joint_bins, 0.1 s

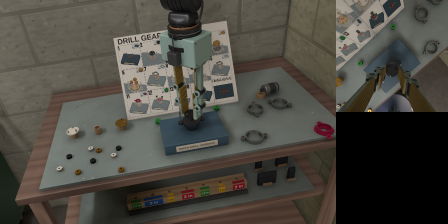R joints 41 45 109 0 27 9, 585 -490 127, 0 0 -100, -77 -64 0, 41. Torso joints 164. Camera -162 -364 637, 82 -6 -56, -15 -98 -11

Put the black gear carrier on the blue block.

128 129 128 128 127 128 49 128
